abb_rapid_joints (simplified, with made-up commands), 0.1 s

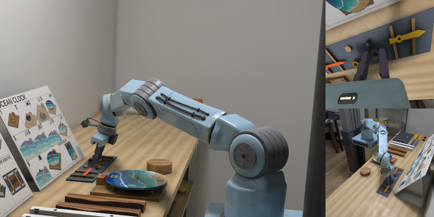R joints 36 75 -37 41 32 75 99, 600 -522 37, 27 -3 -96, -11 -99 0, 23. Torso joints 506. Base. Camera 118 1311 534, 14 -98 -17, -99 -15 5
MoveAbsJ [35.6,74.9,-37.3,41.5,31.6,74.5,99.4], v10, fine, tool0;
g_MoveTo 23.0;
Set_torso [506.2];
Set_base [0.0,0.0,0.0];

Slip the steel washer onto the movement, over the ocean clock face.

MoveAbsJ [33.2,68.1,-36.2,52.4,31.7,72.1,93.8], v500, fine, tool0;
g_MoveTo 17.8;
Set_base [0.0,-0.2,0.0];
